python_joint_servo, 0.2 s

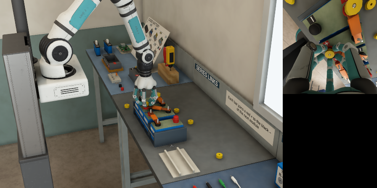R joints -10 37 124 0 20 92, 468 73 970, -1 0 -100, 14 -99 0, 33, tips 0 -25 146, 23 -7 146, 14 19 146, -14 20 146, -23 -8 146. Torso joints 862. Base. Camera -42 -1555 1858, 26 86 -44, 95 -30 -3
arm.servo_j([-0.173, 0.637, 2.161, 0.007, 0.347, 1.601])
arm.gripper.move(0.033)
arm.move_thumb(0.000, -0.025, 0.146)
arm.move_index(0.023, -0.007, 0.146)
arm.move_middle(0.014, 0.019, 0.146)
arm.move_ring(-0.014, 0.020, 0.146)
arm.move_little(-0.023, -0.008, 0.146)
torso.move(0.862)
base.move(0.000, 0.000, 0.000)

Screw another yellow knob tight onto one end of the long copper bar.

arm.servo_j([-0.172, 0.637, 2.160, 0.008, 0.349, 1.137])
arm.gripper.move(0.034)
arm.move_thumb(0.000, -0.025, 0.147)
arm.move_index(0.024, -0.007, 0.146)
arm.move_little(-0.024, -0.008, 0.146)
